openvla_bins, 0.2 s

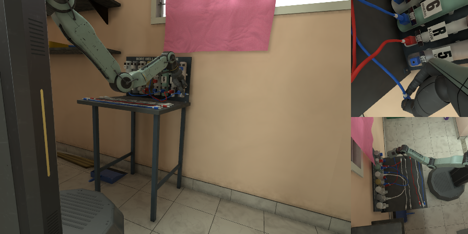R 53 -163 1270, 46 89 8, 8 -13 99, 0, tips 20 42 148, 22 69 150, 8 54 76, -13 51 68. Base. Camera 887, 5 -98 -20

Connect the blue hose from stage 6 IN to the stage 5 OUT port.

118 107 124 124 83 126 0 128 128 128 128 128 128 128 128 128 128 128 128 128 128 128
